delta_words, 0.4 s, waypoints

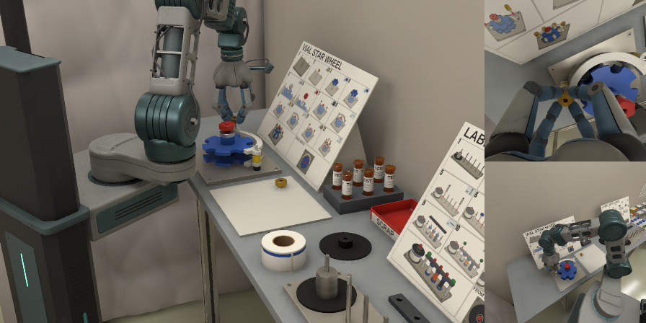R -41 585 1656, 0 100 0, -77 0 -64, 23, tips 0 -20 156, 21 0 157, 0 22 157, -21 0 157. Base. Camera 687, -1 40 92, 100 4 0

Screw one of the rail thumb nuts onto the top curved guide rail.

R right 1 down 5 tipaway 0 close 15t500506497i489500495m500489495r511500495
